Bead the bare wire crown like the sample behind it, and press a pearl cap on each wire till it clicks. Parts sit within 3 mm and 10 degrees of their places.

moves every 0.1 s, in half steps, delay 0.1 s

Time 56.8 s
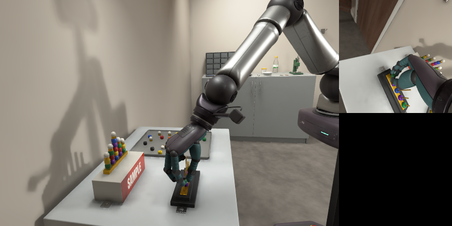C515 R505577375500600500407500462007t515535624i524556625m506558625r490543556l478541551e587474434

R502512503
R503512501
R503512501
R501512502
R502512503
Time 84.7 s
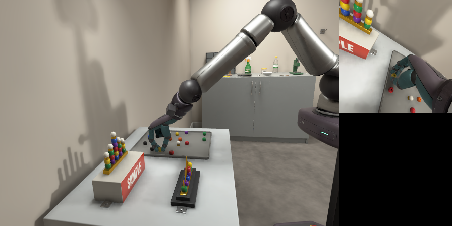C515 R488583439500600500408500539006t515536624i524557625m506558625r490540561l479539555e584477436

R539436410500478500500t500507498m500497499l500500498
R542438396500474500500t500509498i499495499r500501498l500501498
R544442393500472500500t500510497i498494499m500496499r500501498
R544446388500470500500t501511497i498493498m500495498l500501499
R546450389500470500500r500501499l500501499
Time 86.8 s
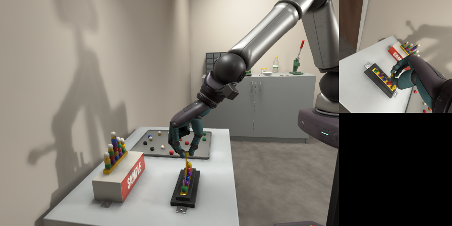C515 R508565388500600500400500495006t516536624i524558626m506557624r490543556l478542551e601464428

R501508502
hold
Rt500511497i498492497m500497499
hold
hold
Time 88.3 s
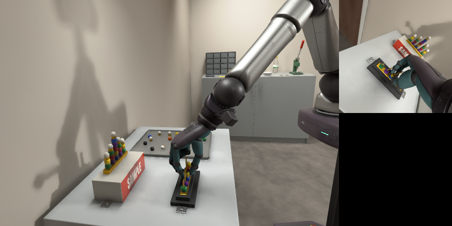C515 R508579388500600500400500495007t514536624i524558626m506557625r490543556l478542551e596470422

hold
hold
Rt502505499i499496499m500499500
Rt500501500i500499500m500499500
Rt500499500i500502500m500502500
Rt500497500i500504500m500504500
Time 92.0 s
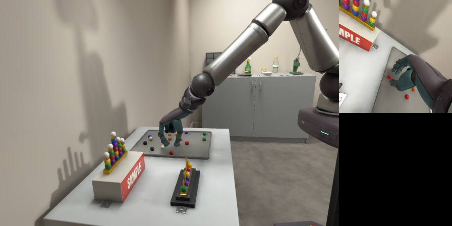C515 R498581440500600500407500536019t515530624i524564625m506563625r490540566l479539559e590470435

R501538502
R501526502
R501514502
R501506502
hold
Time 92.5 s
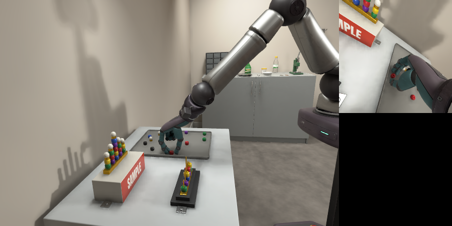C515 R498587440500600500407500536019t515530624i524564625m506563625r490540566l479539559e588473432

hold
hold
Rt500504500i500496500m501496500
hold
Rt500504500i500496500m500495500
Rt500504500i500496500m500495500
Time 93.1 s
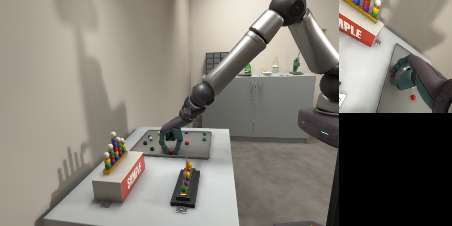C515 R497587440500600500407500536012t515533624i524561625m507560625r490540566l479539559e588473432

Rt500504500i500496500m500495500
Rt500499500i500495500m500500499
Rt500504499i500499500m500498499
Rt501510497i499498499m499496498r500500498l500500498
R503496501t501511497r500500497
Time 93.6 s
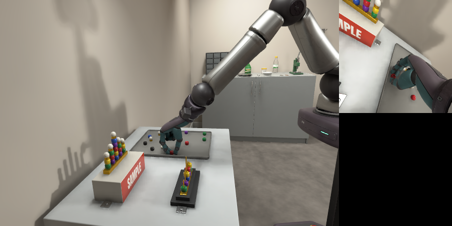C515 R497587440500600500407500536009t515534625i524558626m506557625r490540566l479539559e588473432

R503478493500498500500i499497498l501500497
R506456482500492500500i499495498m500495498r500500497
R508432460500484500500r500500497l501501497
R511420439500476500500
R514416416500468500500t499508497r500500497l500500498
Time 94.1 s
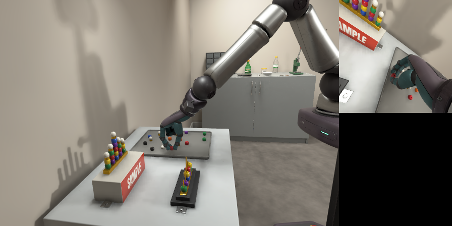C515 R498579435500600500405500530007t516536624i524558625m506557625r490540561l479540555e591470434

R515420403500464500500l500500498
R517426395500462500500r500501497l500500498
R519434390498460501500e521482527
R519442387497458499500r500501498l500501498
R521452386499456498500
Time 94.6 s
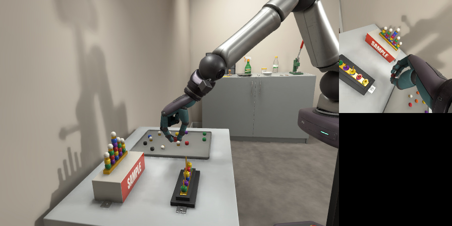C515 R502562411500600500400500500007t516535624i523558625m506557625r490541558l479540552e599462441

R519464382500454500500
R522482383500456500500r500501499l500501499
R517506395498460501500
R515526413497468499500
R510544440497478499500r499502499
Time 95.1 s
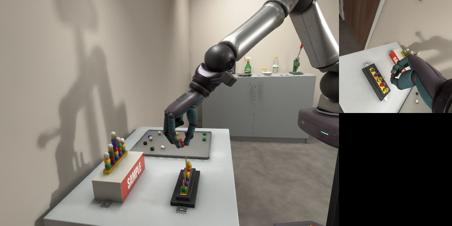C515 R506560387500600500405500469007t515535624i523558625m506557625r490542556l478542551e596465441

R509554461498486501500
R507550481500492500500
R506538494
R503520501
hold
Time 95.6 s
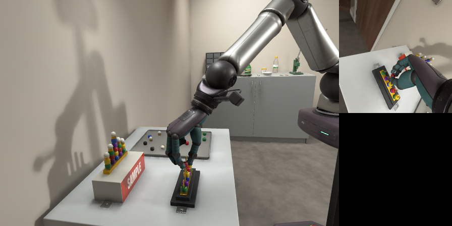C515 R507569382500600500407500463007t515535624i523558625m506557625r490543555l478542550e592468438

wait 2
R501498502
R501502502
R501506502t498508498
R501510502
R501512502
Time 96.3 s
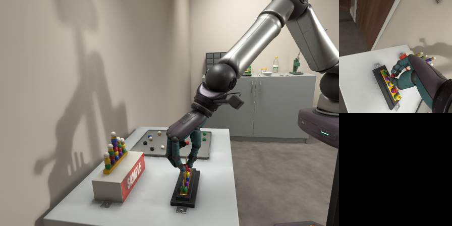C515 R507571382500600500407500463007t515535624i523558625m506557625r490543555l478542550e591469437

R501512502
R502512503
R502512503
R503512501
R503512501
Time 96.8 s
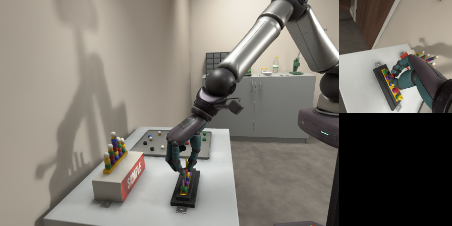C515 R506574382500600500407500463007t514535624i523558625m506557625r490543555l478542550e590470436

R503510501
R502510503
R501510502
R501512502
R501512502
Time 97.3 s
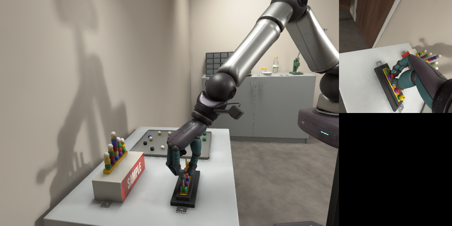C515 R506577382500600500407500463007t514535624i523558625m506557625r490543555l478542550e589471434

R501512502
R502510503t500509497
R501506502
hold
R503500501
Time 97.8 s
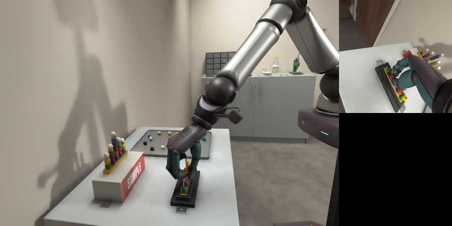C515 R506579382500600500407500463007t514535624i523558625m506557625r490543555l478542550e589472434

hold
hold
hold
Rt500506499i500498500m500497499
Rt500501500i500499500m500499500
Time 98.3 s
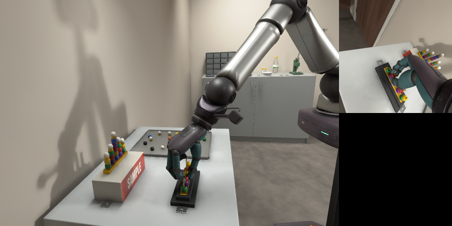C515 R506579382500600500407500463007t514535624i523558625m506557625r490543555l478542550e589472433

R501498502t500498500i500501500m500502500
Rt500497500i500504500m500504500
Rt500496500i500505500m500504500
Rt500497500m500503500
Rm500503500r500498504l500499503
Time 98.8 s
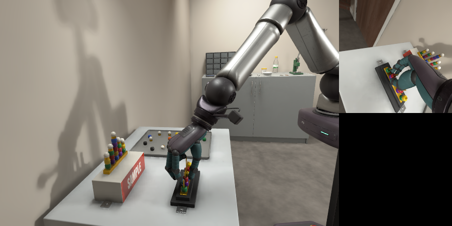C515 R506579382500600500407500463015t514531625i524562625m506561625r490543555l478542550e589472434

Rr500499504
R502492503r500498507l501498506
R502472503r500500504l501499503
R502448503r500500503
R501428502r500500502l500500502
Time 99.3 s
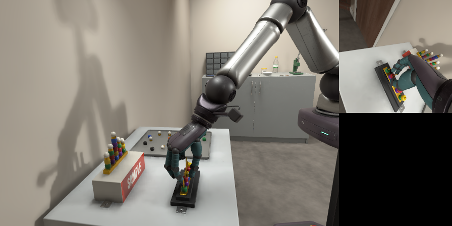C515 R506577382500600500407500463018t515530624i524563625m506564625r490542562l478540556e589472434

R502424503r500500502
R503436508500498500500r500500502
R502452522500496500500l501500502
R500470549500492500500r500499501
R500482580500488500500e501494584
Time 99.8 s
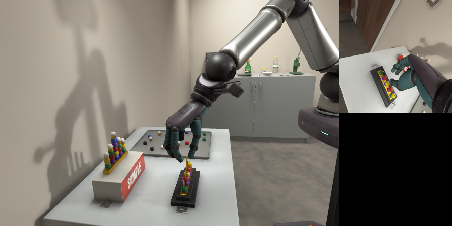C515 R506563384500600500408500461018t515530624i524563625m506564625r490542565l479539559e593467440

R499494609500482500500r500499501
R499500623498480501500
R499504632498478501500
R499506632499478498500
R498508633499478498500
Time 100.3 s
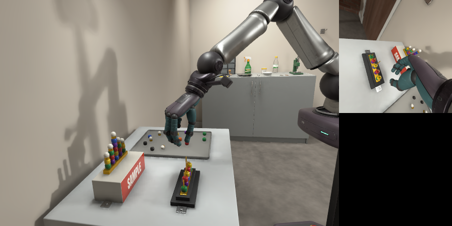C515 R506563407499600500414500449018t515530624i524563625m506564625r490540566l479539559e594467462

R498512633500478500500
R499514632500478500500
R499514632500478500500
R498516630500478500500
R498518630500478500500
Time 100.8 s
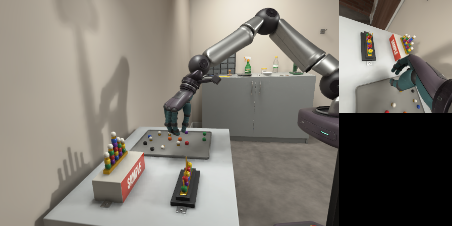C515 R505566436500600500423500436018t515530624i524563625m506564625r490540566l479539559e596476489

R498520630500478500500e521574595
R498522630500480500500e520576586
R500524629500480500500
R501526627500480500500
R499526620500480500500
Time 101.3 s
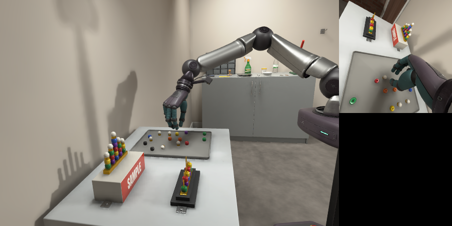C515 R504570464500600500434500425018t515530624i524563625m506564625r490540566l479539559e601491509

R499528612500480500500
R499528593500484500500
R500528573500488500500
R502526548502492499500
R502520527
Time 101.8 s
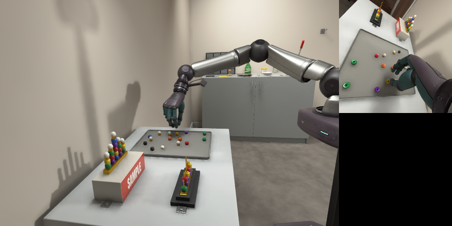C515 R504577486500600499444499417018t515530624i524563625m506564625r490540566l479540559e602504518

R502512511
hold
hold
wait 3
R502498496
R501498494
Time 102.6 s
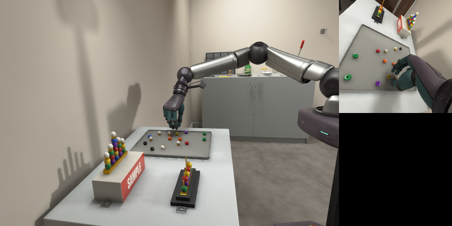C515 R504579488500600500445500416018t515530624i524563625m506564625r490540566l479539559e602507518

hold
hold
hold
R502514499
R502530499
R503540498
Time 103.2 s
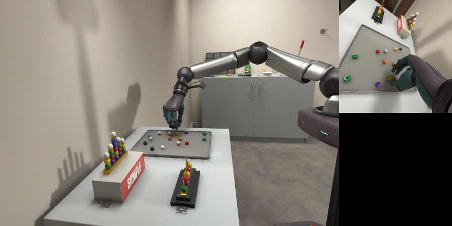C515 R504579488500600500445500416018t515530624i524563625m506564625r490540566l479539559e601507518

R502536499
R502526499
R502516499
hold
hold
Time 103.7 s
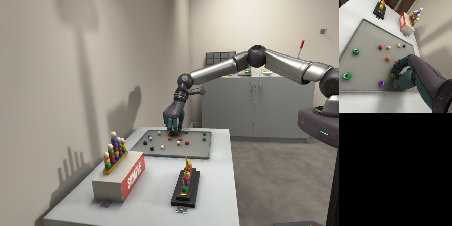C515 R504587488500600500445500416018t515530624i524563625m506564625r490540566l479540559e600510519

hold
Rt500505500i500495500m500495500
hold
Rt500505500i500495500m500495500
Rt500505500i500495500m500495500
Rt501500500i500499500m500494500
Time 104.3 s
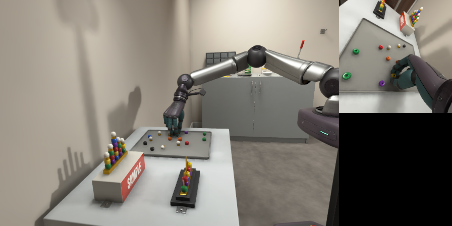C515 R504587488500600500445500416010t515534625i524559626m506559626r490540566l479540559e600510519

Rt501504499i499498499m500498499
Rt501510496i499497498m500497497r500500498l500500498
Rt500512496i499496498r500500497
R502496496t500510497l501500497
R502484485500502500500t500508498r500500497
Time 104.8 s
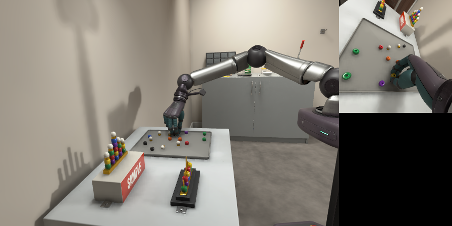C515 R504587488500600500445500416007t516536624i524558625m506558625r490540564l479540558e600510519

R502468466500508500500i499495499r500500497l501501498
R502452435500514500500m500496498l500500498e508454486
R502444409500522500500t500509497r500500497l500500498
R503442390498526501500i499495498l500500498
R503442383498528501500r500501497l500501498
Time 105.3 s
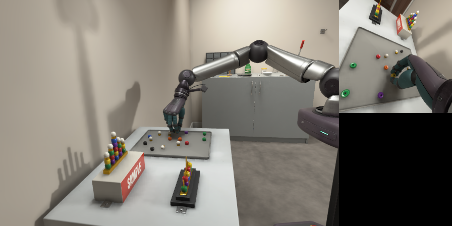C515 R504579476500600500438500422007t515536624i524558626m506558625r490540560l479540554e601499515

R504446377500528500500m499495498l500501498
R504448377500530500500t500510497r500501498l500501498
R505452375500530500500r500501498
R503454376501530502500i499495498l500501499
R504456373501530502500r500501499
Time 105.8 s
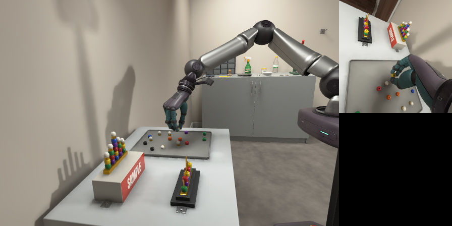C515 R504569452500600500424500435007t515536624i524558625m506558625r490541557l478541551e600483502

R504458373501530502500i499494498r500502499
R504462373498532501500t500511496
R503464371498532501500
R503468371500532500500m500495498e499456362
R502472370500532500500m500494498
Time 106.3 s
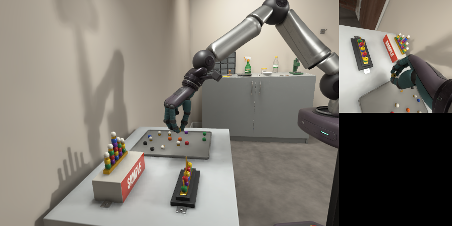C515 R505561425500600500411500455006t515536624i524558625m506558625r490543555l478542551e598467474

R502480370500532500500
R503488369498532501500
R505500368501532502500
R505512372501532502500
R504530382501528502500
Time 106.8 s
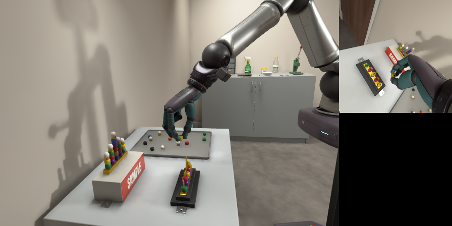C515 R505557396500600500403500477006t514536624i524557625m506558625r490543555l478542551e598463445

R504548401498524501500
R503560430498518501500
R501564457e478538445
R502554480500506500500e482530467
R502538492e486520481
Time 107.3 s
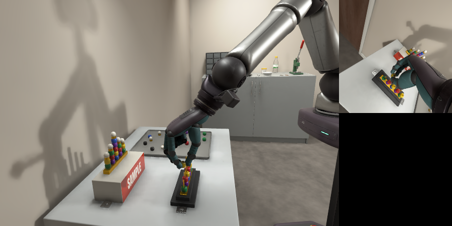C515 R505567376500600500400500494006t514536624i524557625m506558625r490543555l478542551e596469424

R503520498e494510490
hold
hold
hold
hold
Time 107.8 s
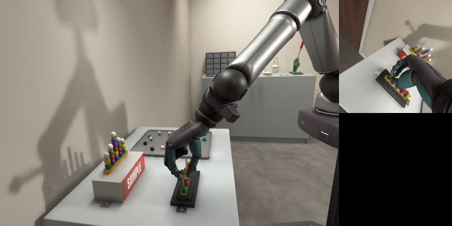C515 R505573375500600500400500495006t514536624i524557625m506558625r490543555l478542551e594472421

hold
R500498504
R501498506
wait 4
R501502502
R501508502
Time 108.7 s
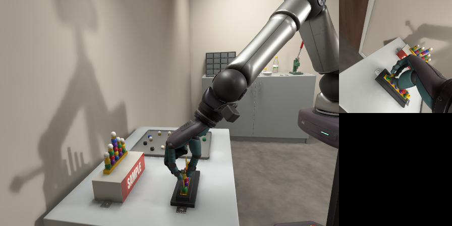C515 R505573376500600500400500495006t514536624i524557625m506558625r490543555l478542551e594472422

R501512502
R503512501
R503512501
R503512501
R501512502
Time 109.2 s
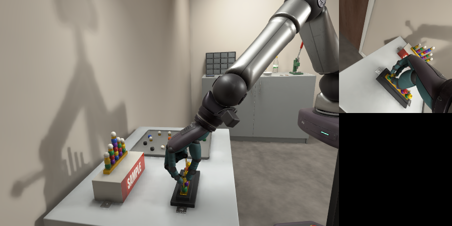C515 R505576375500600500400500495006t514536624i524557625m506558625r490543555l478542551e593473421

R502512503
R502512503
R502512503
hold
hold
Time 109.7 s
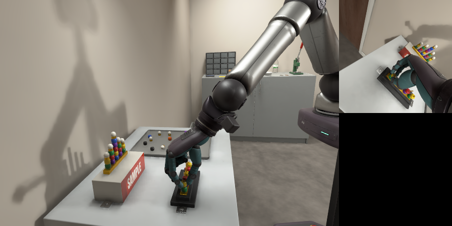C515 R505579375500600500400500495006t514536624i524557625m506558625r490543555l478542551e593474419

hold
Rt501508498i499495499m500495498
Rt500503499i500498499m500498499
Rt500499500i500501500m500501500
Rt500497500i500504500m500504500
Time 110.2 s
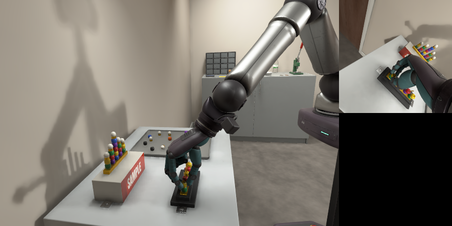C515 R505579376500600500400500495008t514535624i524558625m506558625r490543555l478542551e593474419

Rt500496500i500505500m500505500
hold
Rm500503500r500498502l500499502
Rr500499504l501498503
R501494502i499501500r500498507l501498506
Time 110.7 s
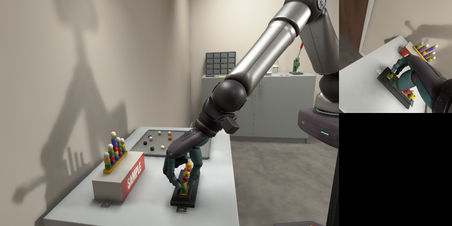C515 R505579376500600500400500495017t514531624i524563625m506563625r490542557l478541552e593474419

R503474501t501499500l500499503
R502452503r500499503
R505432516500496500500r500500502l500500502
R511424533500488500500r500500502
R520428563500478500500
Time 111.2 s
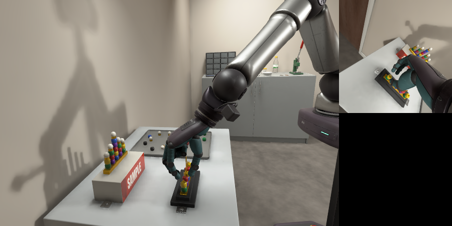C515 R505571377500600500400500494019t515530624i523563625m506564625r490541563l478540557e594471422

R527438589500470500500r500500502l500500502
R532454612500464500500
R535468622500460500500r500499501l501500501
R537482625500458500500
R537492625500458500500
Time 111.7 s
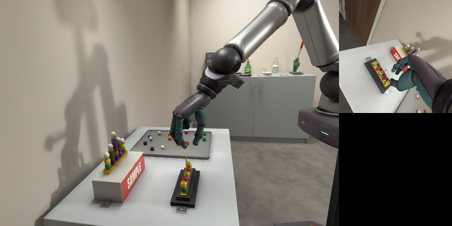C515 R511560397500600500405500470019t515530624i523563625m506564625r490540566l479540559e601461444

R536500626500458500500l500499500e521506647
R537506628499456498500e521520652
R536512631499456498500e523536658
R536514631499456498500e527552665
R536518631500456500500
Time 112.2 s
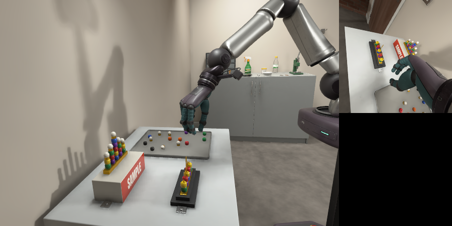C515 R520561427500600500421500439019t515530624i523563625m506564625r490540566l479539559e607465482

R538522629498456501500
R537530628498458501500
R536536626500458500500
R533542618500460500500
R532546609500462500500
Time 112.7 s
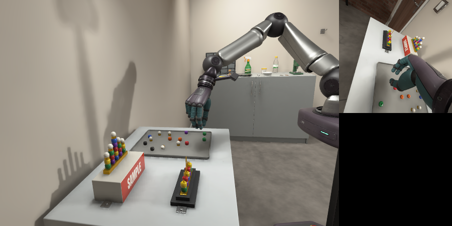C515 R527568454500600500444500417019t515530624i523563625m506564625r490540566l479539559e615482511

R528548591500470500500
R523546571502476499500
R515540543502484499500
R508532524
R505520509
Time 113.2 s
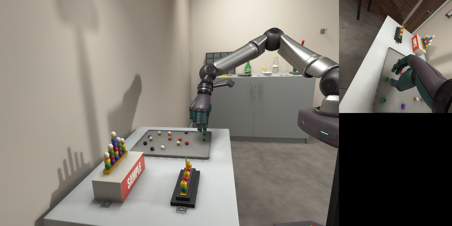C515 R531577468500600499459499409019t515530624i523563625m506564625r490540566l479539559e618492520

R504510502
hold
hold
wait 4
R501498497
hold
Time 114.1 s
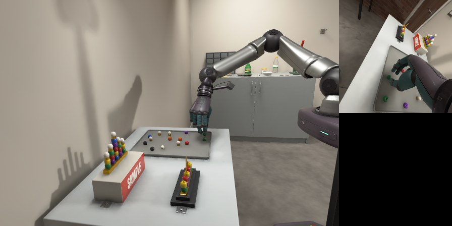C515 R532579469500600500459500409019t515530624i523563625m506564625r490540566l479539559e617494521

hold
hold
R503514498
R503530498
R503540498
R501536497
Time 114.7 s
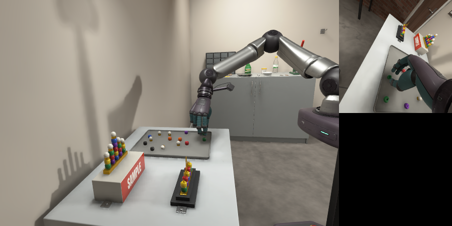C515 R532581469500600500459500409019t515530624i523563625m506564625r490540566l479539559e616495521

R503526498
R502516499
hold
R502502499
hold
